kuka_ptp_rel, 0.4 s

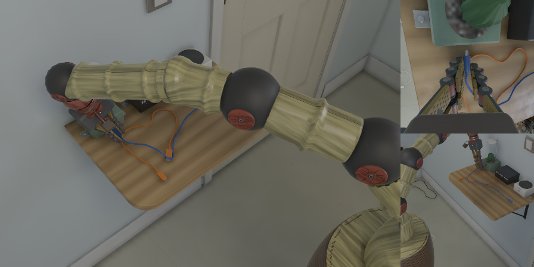R joints -37 46 23 40 -21 78 31, 699 382 42, 12 -35 -93, 18 -91 37, 11. Torso joints 145. Camera -46 592 932, 54 -35 -77, -52 -85 2

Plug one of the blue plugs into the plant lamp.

PTP_REL {A1 0.11, A2 0.78, A3 -0.43, A4 -0.67, A5 0.17, A6 0.18, A7 0.02}
GRIP(0.0)
